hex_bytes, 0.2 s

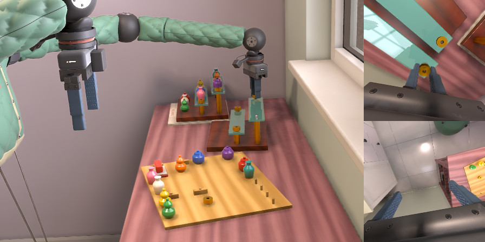R -194 283 945, 0 100 0, 4 0 100, 110. L 240 570 1994, 0 100 0, -33 0 94, 24. Base. Camera 1463, -2 31 95, 100 7 0

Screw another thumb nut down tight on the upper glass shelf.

800800800800800800000800800800800802CC7DF2800800800
